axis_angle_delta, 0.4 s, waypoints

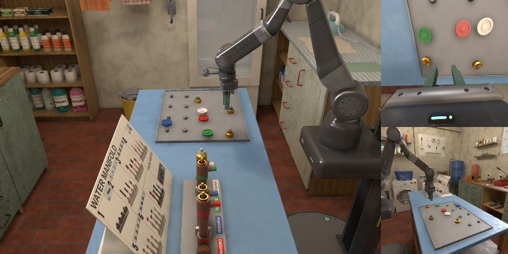R 482 -195 123, 0 1 -100, 6 -100 -1, 34. Base. Camera 602 1077 791, 2 -85 -52, -100 -1 -3

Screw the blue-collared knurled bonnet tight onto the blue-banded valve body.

position: -2.8 -10.1 -2.8; rotation: -0.01 0.00 1.00 25.5
base: 0.0 0.0 0.0
